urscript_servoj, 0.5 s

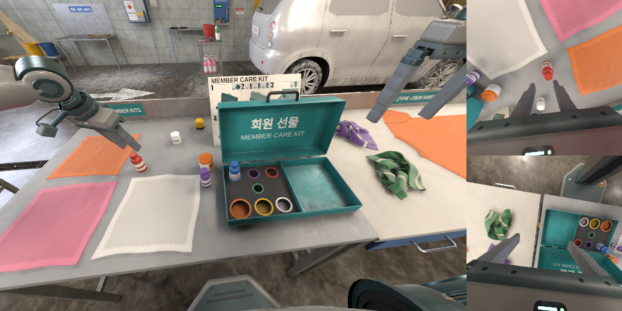R joints -4 121 27 113 -53 96 -147, 410 -439 1161, 0 0 -100, 0 100 0, 128. L joints 114 60 -105 117 93 -75 37, 587 302 988, 28 -11 -95, 35 94 -1, 47. Torso joints 621. Base. Head -7 45. Camera 134 -10 1349, 70 -9 -71, -12 -99 0
servoj([-0.0663, 2.1072, 0.4700, 1.9676, -0.9248, 1.6760, -2.5606]) # right
rq_move(0) # right
servoj([1.9951, 1.0389, -1.8363, 2.0468, 1.6234, -1.3111, 0.6440]) # left
rq_move(161) # left
set_torso([0.621])
set_base([0.000, 0.000, 0.0000])
set_head([-0.1204, 0.7809])

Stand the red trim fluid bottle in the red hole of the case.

servoj([1.9618, 1.0541, -1.8470, 2.0339, 1.5864, -1.2873, 0.6214]) # left
set_base([0.000, 0.000, -0.0001])
